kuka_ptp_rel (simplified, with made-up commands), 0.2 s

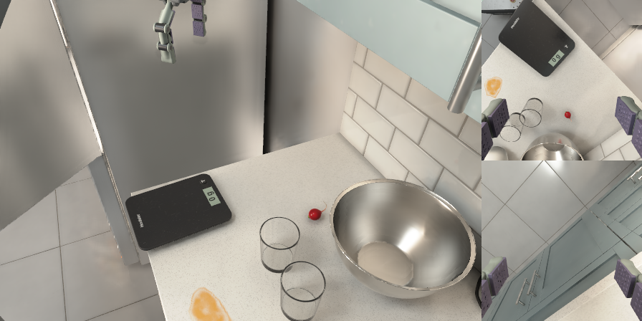R joints 56 0 59 0 -116 0, 641 -216 105, 0 0 -100, 0 100 0, 106. L joints 7 130 89 130 -97 -1, 398 473 386, 0 0 -100, 0 100 0, 106. Torso joints 749. Camera 752 -108 707, -29 68 -67, 93 38 -1

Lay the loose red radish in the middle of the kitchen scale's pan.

R: PTP_REL {A1 0.02, A2 -0.01, A3 -0.01, A4 -0.07, A5 -0.07, A6 -0.02}
L: PTP_REL {A1 -0.09, A2 0.01, A3 -0.09, A4 0.06, A5 -0.03, A6 -0.06}
L: GRIP(66.0)
